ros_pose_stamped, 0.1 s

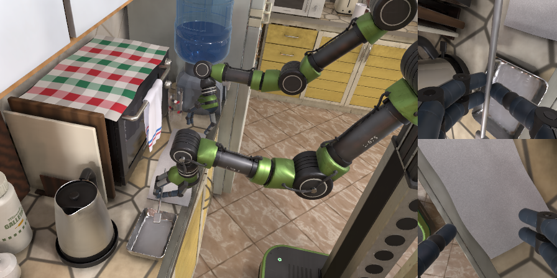R 650 -178 101, 25 21 -94, 90 -41 14, 68, tips 0 -43 145, 12 42 146, -12 42 146. L 671 250 142, 58 0 -82, -79 -23 -56, 2, tips 0 11 145, 12 -8 146, -12 -9 146. Camera 445 925 939, 11 -77 -63, -98 -20 8
right_pose: {position: {x: 0.6504, y: -0.1777, z: 0.1015}, orientation: {x: -0.823, y: -0.543, z: -0.165, w: 0.021}}
right_gripper: {position: 0.0683}
right_thumb: {thumb_x: 0.0000, thumb_y: -0.0430, thumb_z: 0.1454}
right_index: {index_x: 0.0115, index_y: 0.0423, index_z: 0.1465}
right_middle: {middle_x: -0.0115, middle_y: 0.0423, middle_z: 0.1465}
left_pose: {position: {x: 0.6706, y: 0.2505, z: 0.1419}, orientation: {x: -0.747, y: 0.592, z: -0.239, w: 0.187}}
left_gripper: {position: 0.0022}
left_thumb: {thumb_x: 0.0000, thumb_y: 0.0108, thumb_z: 0.1448}
left_index: {index_x: 0.0115, index_y: -0.0084, index_z: 0.1460}
left_middle: {middle_x: -0.0115, middle_y: -0.0087, middle_z: 0.1461}

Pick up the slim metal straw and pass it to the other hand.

right_pose: {position: {x: 0.6550, y: -0.1650, z: 0.1281}, orientation: {x: -0.854, y: -0.468, z: -0.219, w: 0.064}}
right_gripper: {position: 0.0472}
right_thumb: {thumb_x: 0.0000, thumb_y: -0.0310, thumb_z: 0.1454}
right_index: {index_x: 0.0115, index_y: 0.0303, index_z: 0.1465}
right_middle: {middle_x: -0.0115, middle_y: 0.0303, middle_z: 0.1465}
left_pose: {position: {x: 0.6535, y: 0.2028, z: 0.1481}, orientation: {x: -0.787, y: 0.549, z: -0.249, w: 0.134}}
left_gripper: {position: 0.0000}
left_thumb: {thumb_x: 0.0000, thumb_y: 0.0023, thumb_z: 0.1412}
left_index: {index_x: 0.0115, index_y: -0.0025, index_z: 0.1435}
left_middle: {middle_x: -0.0115, middle_y: -0.0024, middle_z: 0.1432}
